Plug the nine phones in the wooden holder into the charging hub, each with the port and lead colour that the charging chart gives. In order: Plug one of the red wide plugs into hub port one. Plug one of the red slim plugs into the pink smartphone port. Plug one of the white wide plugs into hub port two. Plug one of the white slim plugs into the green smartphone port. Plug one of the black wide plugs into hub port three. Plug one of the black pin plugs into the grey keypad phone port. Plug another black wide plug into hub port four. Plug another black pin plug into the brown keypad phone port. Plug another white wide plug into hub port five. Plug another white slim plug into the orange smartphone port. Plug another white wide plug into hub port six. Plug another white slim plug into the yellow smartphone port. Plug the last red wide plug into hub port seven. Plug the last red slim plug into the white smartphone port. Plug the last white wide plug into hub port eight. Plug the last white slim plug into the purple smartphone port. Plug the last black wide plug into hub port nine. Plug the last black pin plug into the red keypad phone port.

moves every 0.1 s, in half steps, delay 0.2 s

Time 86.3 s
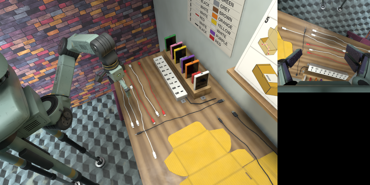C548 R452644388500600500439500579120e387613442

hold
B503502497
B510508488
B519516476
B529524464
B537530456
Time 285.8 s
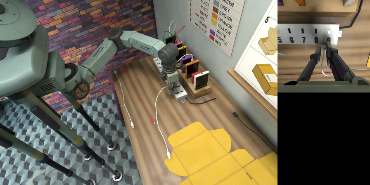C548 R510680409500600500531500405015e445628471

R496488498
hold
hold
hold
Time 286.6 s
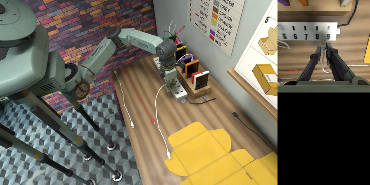C548 R508672409501600500528500404014e444624471

R514482541500576503500e487488506
R516492544500582500500e487490506
R517494548500586500500e491504508
R517498548501586502500e487490506
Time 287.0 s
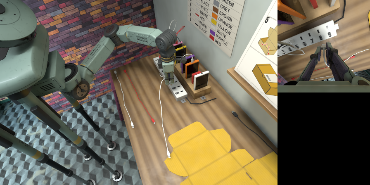C548 R510667416499600500479500402014e441622472

R519498547501586502500e491486502
R518496545503584500500
R518498545502584499500
R516502547503578500500e494504505
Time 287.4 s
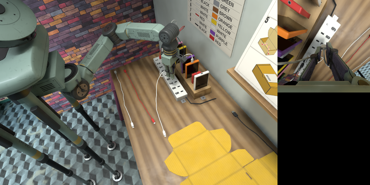C548 R514667426499600501426500433014e440622473

R505520546501554502500e482494510
R496540545500532500500e473502518
R491548539500514500500
R492540531
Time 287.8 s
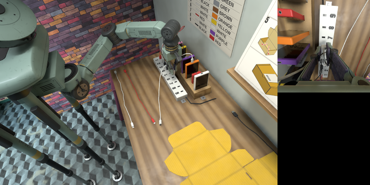C548 R516671436500600502405500468014e437623475

R495522515
R497508505
hold
hold
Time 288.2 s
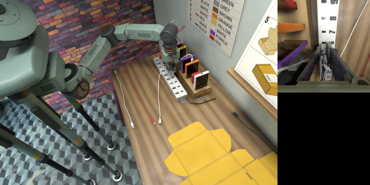C548 R515676440499600502405500470014e434625477

hold
hold
hold
hold
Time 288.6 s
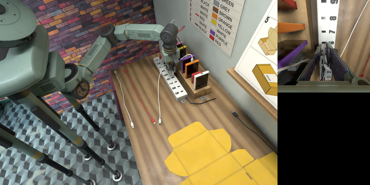C548 R515676440499600502405500470014e434625477

R502504499
R502510499
R500512497
R500510497
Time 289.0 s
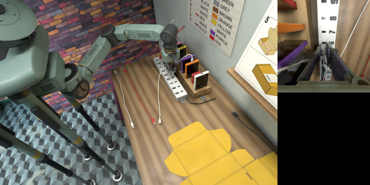C548 R515677440499600502405500470014e435626477

R502510499
R502512499
R502512499
R500512500
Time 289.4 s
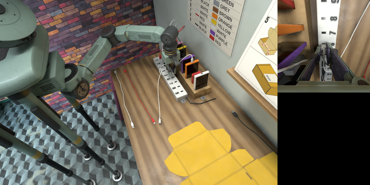C548 R515679439499600502405500470014e435627477

R500514500
R500516500
R500520500
R500522500
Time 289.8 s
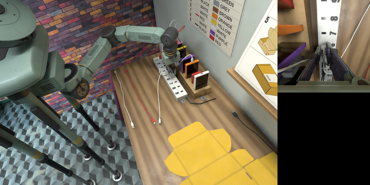C548 R515680439500600502405500470014e435627478

hold
hold
hold
R500504500
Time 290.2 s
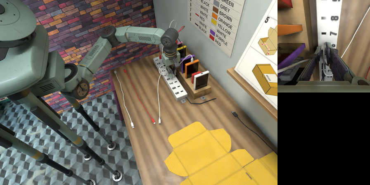C548 R515682439500600502405500470014e435628478

R500498500
hold
hold
R500498500500500500513
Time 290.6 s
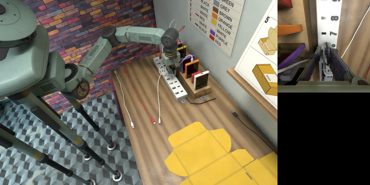C548 R515681439499600502405500470014e435628478

hold
R500498500
hold
hold
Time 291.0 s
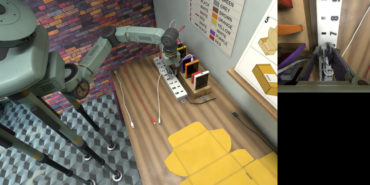C548 R515681439499600502405500470028e435628478

hold
hold
hold
hold
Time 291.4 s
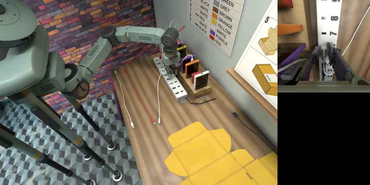C548 R515681439499600502405500470028e435628478

hold
hold
hold
hold
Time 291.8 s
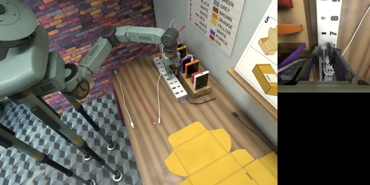C548 R515681439499600502405500470028e435628478

hold
hold
hold
hold
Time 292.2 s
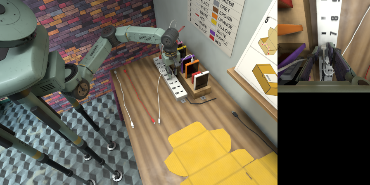C548 R515681439499600502405500470028e435628478

hold
hold
hold
hold
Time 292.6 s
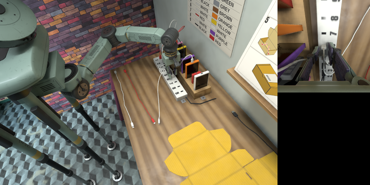C548 R515681439499600502405500470028e435628478

hold
R508490475
R515474453
R518442448
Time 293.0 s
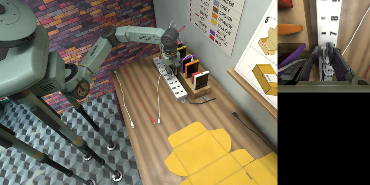C548 R516680438499600502405500470028e436627477

R516410457497500500500
R509380474
R500370484497500500518
R483390465497506500500
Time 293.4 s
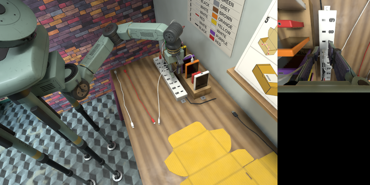C548 R519663429499600501405500470028e441619471

R467424431497512500500
R454474400499518498500
R444512385500522500500
R440532377500522500500
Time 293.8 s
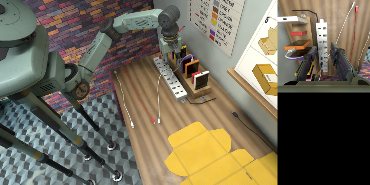C548 R512647416500600500403500477046e442611466

R439534376498522501500
R439534376498522501500
R443540380498522501500
R449562394498520501500
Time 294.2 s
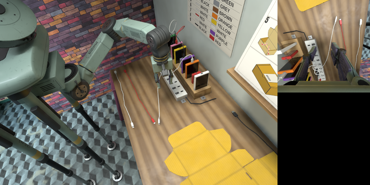C548 R500653391500600500400500493046e447611462

R460584416498514501500
R477602451498508501500
R488612476
R495596494
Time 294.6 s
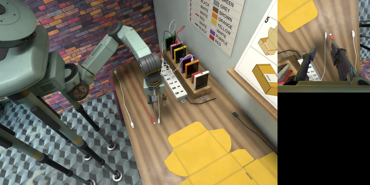C548 R491669373500600500400500504046e455615456

R499568498
R500536500
R500514500
hold
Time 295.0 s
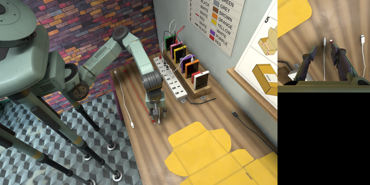C548 R490684372500600500400500504046e457622456

hold
hold
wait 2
R498518504500500500469
R498534507
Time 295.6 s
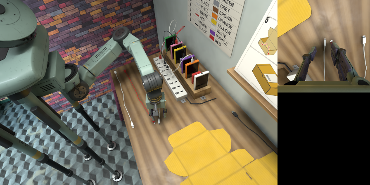C548 R490685373500600500400500504046e457622456

R498528504500498500500
R498510501
hold
hold
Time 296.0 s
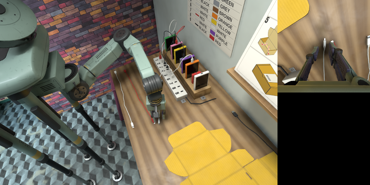C548 R490690373500600500400500503024e457624457

hold
hold
R500504500
R500508500
R500510500
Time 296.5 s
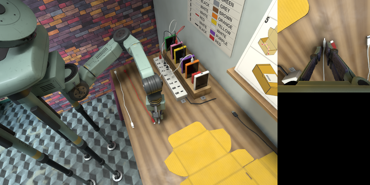C548 R490690373500600500400500503015e457624457

R500510500
R500510500
R500508500
hold
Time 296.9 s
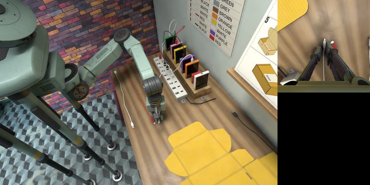C548 R490692374500600500400500503015e457625457

R500502500
hold
hold
R500500500500500500492
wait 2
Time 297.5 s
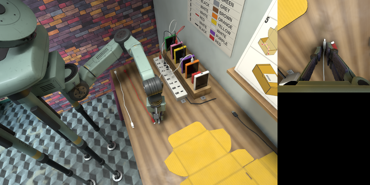C548 R490693374500600500400500503015e457626458

hold
hold
hold
hold
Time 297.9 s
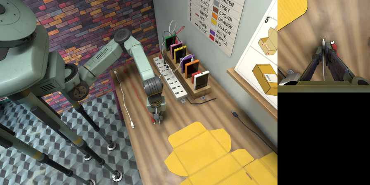C548 R490693374500600500400500503007e457626458

hold
R500474500
R500442500
R500406500
R501386504500494500500
R507388523500470500500
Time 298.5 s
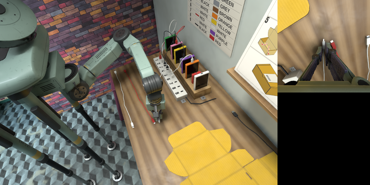C548 R490685374500600500400500503007e456621457

R509414545500444500500
R514452559500424500500e461478528
R514482566500412500500e469508534
R514500569501410502500e467508536
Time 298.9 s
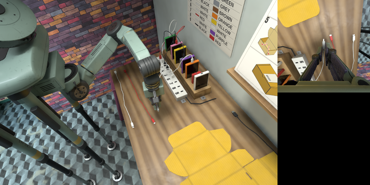C548 R491664380501600499403500477007e448611461

R516502571501410502500
R516500568500410500500e460488526
R516500568500408500500e468510530
R516500568500412500500e470508526
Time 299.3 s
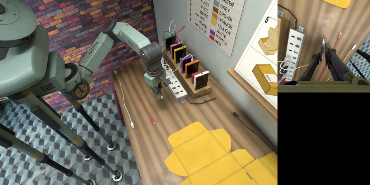C548 R495663394500600500437500422007e441611468

R514504569501412502500
R513520568501412502500
R514540559502420499500e478526524
R510572539502448499500e494556526
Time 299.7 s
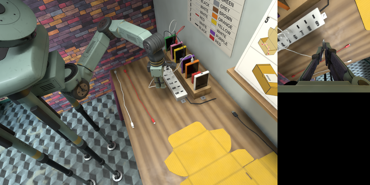C548 R498664408500600499497499400007e434611473

R504596517500476500500
R501590504500492500500
R500564500
R500534500
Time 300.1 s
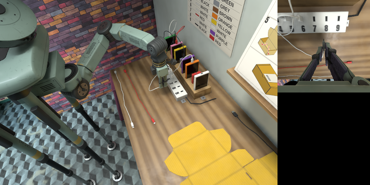C548 R500680415500600499530500404007e434622477

R500512500
hold
hold
hold
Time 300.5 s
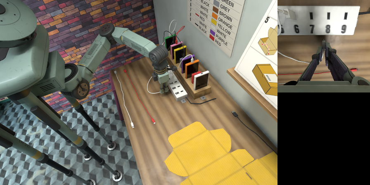C548 R500686415500600500530500405007e434623477

R504500502500500506500
R507500502496500511500
R510500502495500515500
R510500502495498515500
R510500505496498514500
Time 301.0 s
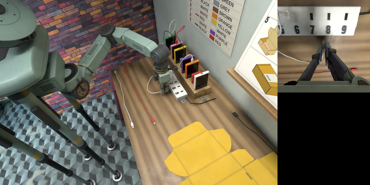C548 R501686415495600498530500405007e436624476

R510500502496500514500
R510498502496500514500
R510496502498500510500
R508492504500500500500
